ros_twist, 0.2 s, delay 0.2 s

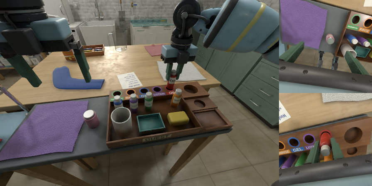R 578 -204 97, 0 0 -100, 1 -100 0, 29. L 477 145 189, 0 0 -100, 0 -100 0, 110. Base. Head -9 42. Camera 234 -13 337, 73 -11 -67, -15 -99 0

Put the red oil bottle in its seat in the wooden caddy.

right_twist: {linear: {x: 0.000, y: 0.001, z: -0.023}, angular: {x: 0.00, y: 0.00, z: 0.00}}
right_gripper: {position: 0.026}
left_twist: {linear: {x: 0.000, y: 0.000, z: 0.000}, angular: {x: 0.00, y: 0.00, z: 0.00}}
left_gripper: {position: 0.110}
cmd_vel: {linear: {x: 0.000, y: 0.000}, angular: {z: 0.00}}
head: {pan: 0.00, tilt: 0.00}
